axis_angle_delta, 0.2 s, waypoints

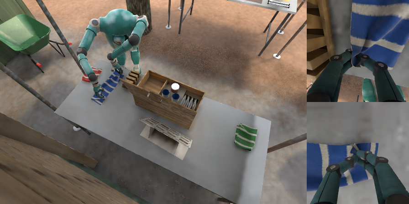R 686 -216 44, 22 4 -97, 86 -47 18, 0, tips 0 -6 145, 12 5 146, -12 4 147. L 412 -42 42, 9 19 -98, -46 -86 -21, 0, tips 0 4 145, 12 -2 147, -12 -2 145. Base. Camera 1544 311 1382, -49 -1 -87, 4 100 -3

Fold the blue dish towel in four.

right position: 0.2 0.2 -0.3; rotation: 0.41 0.91 0.10 0.6; thumb: 0.0 1.6 -0.9; index: 0.0 -1.3 -0.6; middle: 0.0 -1.3 -0.6
left position: 0.2 0.4 -0.3; rotation: 0.61 -0.78 -0.16 0.8; gripper: 0.0; thumb: 0.0 -2.9 -2.0; index: 0.0 2.4 -1.5; middle: 0.0 2.1 -1.2
base: 0.0 0.0 0.0
